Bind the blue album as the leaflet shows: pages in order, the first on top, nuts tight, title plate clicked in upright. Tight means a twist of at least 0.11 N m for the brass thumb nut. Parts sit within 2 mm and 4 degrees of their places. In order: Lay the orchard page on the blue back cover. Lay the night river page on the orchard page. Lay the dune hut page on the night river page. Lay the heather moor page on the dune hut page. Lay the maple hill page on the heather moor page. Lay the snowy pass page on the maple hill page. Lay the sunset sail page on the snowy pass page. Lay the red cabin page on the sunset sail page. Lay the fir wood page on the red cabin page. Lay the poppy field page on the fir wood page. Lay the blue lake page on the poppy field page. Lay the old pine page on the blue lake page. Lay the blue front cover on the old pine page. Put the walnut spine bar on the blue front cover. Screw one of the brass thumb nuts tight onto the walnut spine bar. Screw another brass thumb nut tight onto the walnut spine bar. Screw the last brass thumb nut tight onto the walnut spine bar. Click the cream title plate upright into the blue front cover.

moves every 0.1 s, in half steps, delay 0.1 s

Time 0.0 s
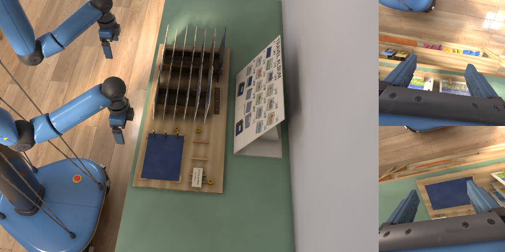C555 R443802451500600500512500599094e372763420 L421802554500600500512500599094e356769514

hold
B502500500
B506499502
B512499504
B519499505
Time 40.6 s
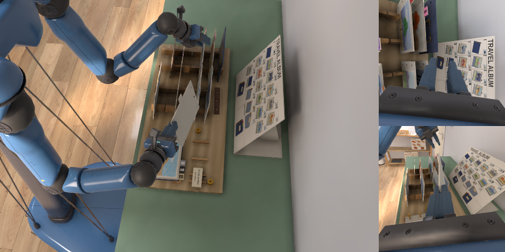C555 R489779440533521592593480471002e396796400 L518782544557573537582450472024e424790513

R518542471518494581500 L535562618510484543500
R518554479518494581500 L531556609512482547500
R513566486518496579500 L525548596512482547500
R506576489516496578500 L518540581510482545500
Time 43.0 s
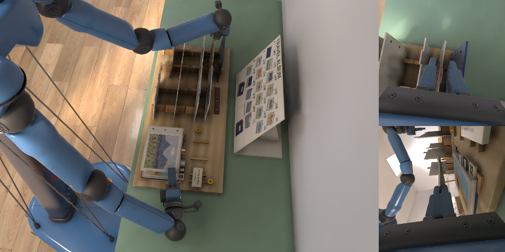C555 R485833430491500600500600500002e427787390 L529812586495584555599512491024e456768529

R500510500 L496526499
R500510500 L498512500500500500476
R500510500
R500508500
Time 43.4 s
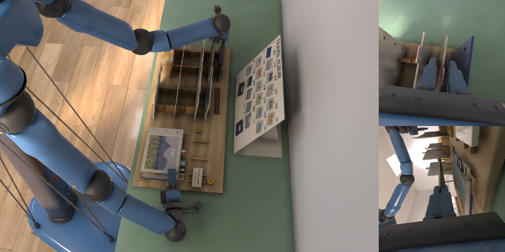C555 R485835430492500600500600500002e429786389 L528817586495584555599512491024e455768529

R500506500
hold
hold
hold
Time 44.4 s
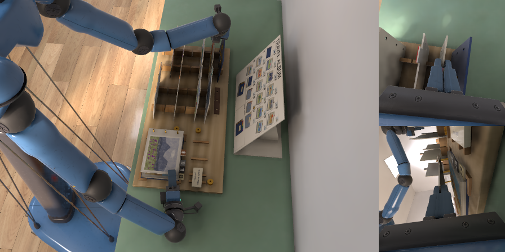C555 R485837430492503600500600497002e429786389 L529815586495584555599512491006e455768529

R500508502488500500500 L496426499499500486500
R500504502492500501520 L492418501498500477500
L487416502498500469500
R498500500 L484420501496500465500
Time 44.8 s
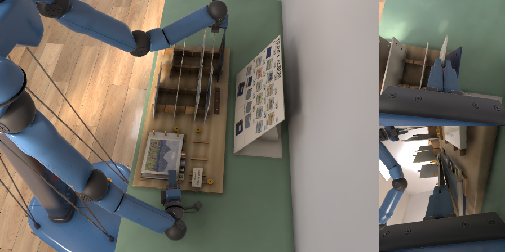C555 R485838430492511599499599489002e426788391 L528801586503584554600503491006e452771529

L483426503496500465500
L484430499496500465500
R500500498 L482438485498500469500
R499500494498500500500 L483452462497502473500
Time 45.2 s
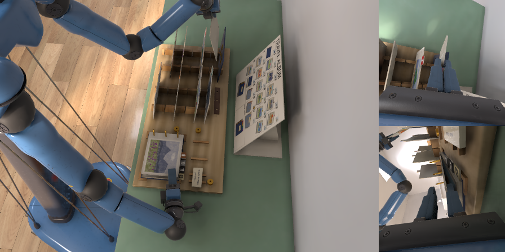C555 R485838430492512599499599488022e426788391 L524782586528581552596472491006e445777530

R498498479 L482470432498506479500
R496498467 L481486405499510486500
R497498461 L479496382498512489500
R497492463500500498500 L476504363497514493500
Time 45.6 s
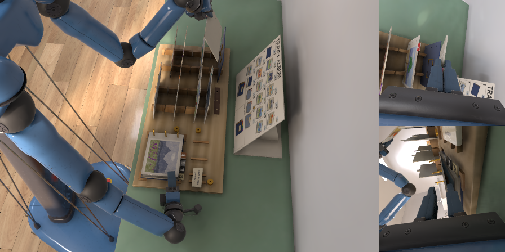C555 R485838426492512599499599487022e426788389 L520775572544576549589456488006e438783524

R499472482499500492500 L476506355497514493500
R502452502497500483503 L476508355499514494500
R502432521493500470500 L476508363499514496500
R504418535491500458500 L479506372497514495500
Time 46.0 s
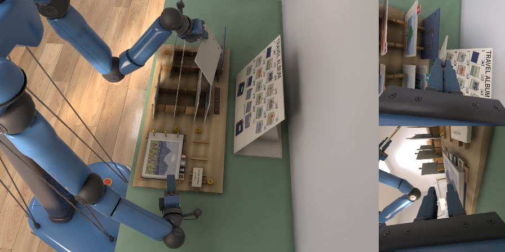C555 R485833421493514599506599486022e422789389 L515776540553573543585451479006e427789511

R508410546490500443500 L482504389497512495500
R510408555488500431500 L486506410498510498500
R513414561488500423500 L491506439498506498500
R514424568487500416500 L496502467
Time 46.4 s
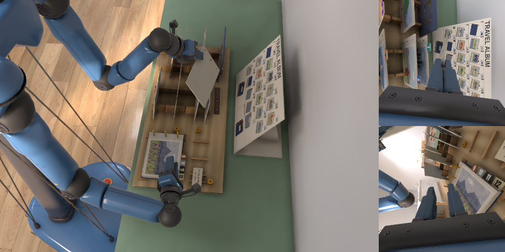C555 R486814431501524597546586478025e409794396 L511777515559572537581448472006e421791504

R516430570486502412500 L498500487500502500500
R516432570484502410500 L500500498
R516432570484500410500
R516434568486500412500
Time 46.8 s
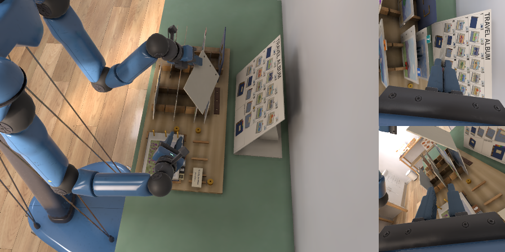C555 R489800444517529594584545471025e400795400 L510777511560571536580447471006e420792503

R515438562487500418500
R512442557487502426500
R509450548489502437500
R507458540491500448500
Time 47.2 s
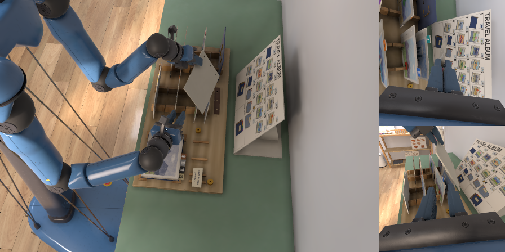C555 R493784460536522591592475469025e396796401 L510777511560571536580447471006e420792503

R505470527493500462500
R503482517496500479500
R501492508500500490500
hold
